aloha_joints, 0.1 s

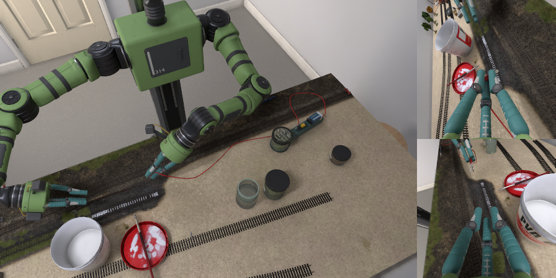R joints 96 75 -105 59 -22 89 -122, 483 -407 93, 22 86 -47, 93 -3 37, 20. L joints 73 8 -64 86 -98 59 -28, 496 -195 108, 9 -81 -59, -98 3 -20, 10. Torso joints 668. Camera 941 -166 875, -53 19 -83, 39 92 -4
[1.273, 0.133, -1.116, 1.503, -1.706, 1.022, -0.492, 0.09, 1.677, 1.305, -1.826, 1.026, -0.386, 1.552, -2.130, 0.20, 0.668]

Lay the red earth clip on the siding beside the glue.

[1.321, 0.039, -1.152, 1.399, -1.714, 1.027, -0.669, 0.08, 1.678, 1.306, -1.826, 1.028, -0.387, 1.551, -2.130, 0.20, 0.668]
